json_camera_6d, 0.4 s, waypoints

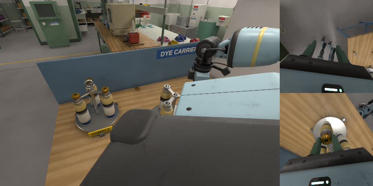R 251 -1 580, 0 79 61, -25 59 -77, 34. L -386 322 9, 0 79 61, 11 -61 79, 64. Base. Head -66 38. Camera 577, 0 -79 -61
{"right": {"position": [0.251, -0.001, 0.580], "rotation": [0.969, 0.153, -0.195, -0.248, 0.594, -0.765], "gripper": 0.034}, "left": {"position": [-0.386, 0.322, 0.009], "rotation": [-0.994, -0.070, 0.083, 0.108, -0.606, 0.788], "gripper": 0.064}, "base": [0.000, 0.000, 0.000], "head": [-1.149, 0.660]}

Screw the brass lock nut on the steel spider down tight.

{"right": {"position": [0.249, 0.000, 0.580], "rotation": [1.000, -0.004, 0.006, 0.007, 0.613, -0.790], "gripper": 0.046}, "left": {"position": [-0.386, 0.323, 0.010], "rotation": [-0.994, -0.069, 0.083, 0.108, -0.605, 0.789], "gripper": 0.064}, "base": [0.000, 0.000, 0.000], "head": [-1.149, 0.660]}
